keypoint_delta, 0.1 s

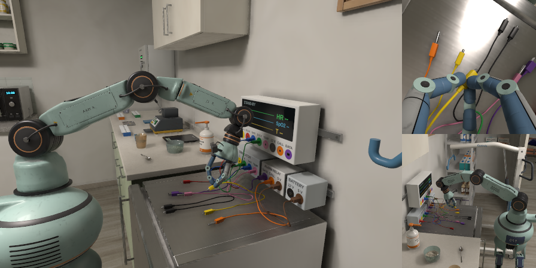R 47 383 821, -37 90 -23, -39 7 92, 5, tips 0 -14 146, 4 2 143, -11 8 145. Base. Camera 483, 0 24 97, 100 0 0

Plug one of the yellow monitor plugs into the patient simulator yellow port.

R501488498520510515534512507t500508496i497499498m508491494
